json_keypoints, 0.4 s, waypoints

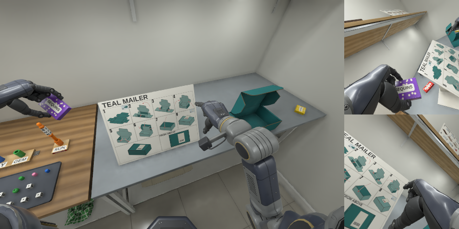R 469 -109 1025, 52 16 -84, 80 25 54, 72, tips 15 -12 123, 15 106 124, 6 43 74, -10 40 66, -21 39 59. L 439 404 1112, 43 -25 -86, -75 43 -50, 36, tips 15 -10 124, 15 -76 125, 6 -45 63, -10 -42 56, -22 -41 51. Base. Camera 113 5 1395, 71 0 -71, 1 -100 0
{"right": {"points": [406.2, -127.8, 1125.3, 431.9, -120.3, 999.6, 505.5, -97.2, 1049.7], "thumb": [14.9, -12.4, 122.9], "index": [15.2, 105.8, 123.6], "middle": [6.0, 43.3, 74.2], "ring": [-9.9, 40.3, 65.9], "little": [-21.5, 38.7, 59.2]}, "left": {"points": [387.3, 434.2, 1215.8, 418.5, 415.9, 1098.1, 460.1, 391.8, 1126.1], "thumb": [15.3, -9.8, 124.4], "index": [15.1, -76.0, 125.2], "middle": [6.5, -44.9, 62.6], "ring": [-9.9, -42.2, 56.3], "little": [-21.8, -41.3, 50.9]}, "base": [0.0, 0.0, 0.000]}

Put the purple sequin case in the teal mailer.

{"right": {"points": [406.5, -130.3, 1124.7, 432.8, -122.8, 999.3, 505.8, -99.9, 1049.1], "thumb": [14.8, -12.5, 123.2], "index": [15.2, 105.9, 123.3], "middle": [6.5, 43.5, 74.1], "ring": [-10.0, 40.3, 65.1], "little": [-21.2, 39.5, 59.6]}, "left": {"points": [387.9, 431.4, 1216.8, 424.9, 410.0, 1102.9, 455.0, 392.6, 1123.1], "thumb": [16.2, -25.6, 122.6], "index": [16.7, -60.8, 122.5], "middle": [6.5, -44.9, 62.5], "ring": [-10.0, -42.4, 56.3], "little": [-21.1, -40.4, 51.4]}, "base": [3.7, -49.6, 0.000]}
